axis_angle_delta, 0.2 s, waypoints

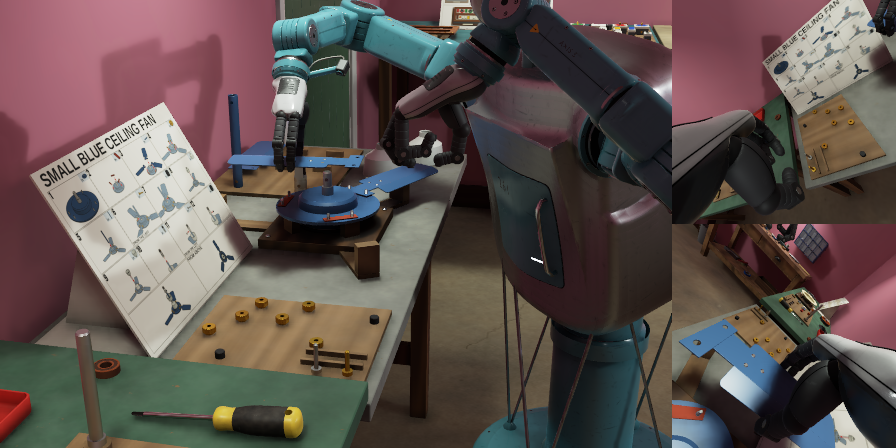R 517 -189 178, 5 8 -100, 49 87 10, 72, tips 15 3 124, 21 90 126, 4 90 125. L 465 230 273, 0 0 -100, -97 25 0, 11, tips 18 -28 106, 17 -66 108, 6 -43 74. Base. Camera 928 1212 616, -31 -88 -36, -94 33 -2

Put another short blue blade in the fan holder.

right position: -0.4 0.5 0.0; rotation: 0.00 0.00 1.00 6.0; gripper: 5.7; thumb: 0.0 0.7 0.1; index: 0.0 -0.4 0.0; middle: 0.0 -0.3 0.0
left position: 0.0 0.0 0.0; thumb: 0.0 0.0 0.1; index: 0.0 0.0 0.0; middle: 0.0 0.0 0.0
base: 0.0 0.0 0.0
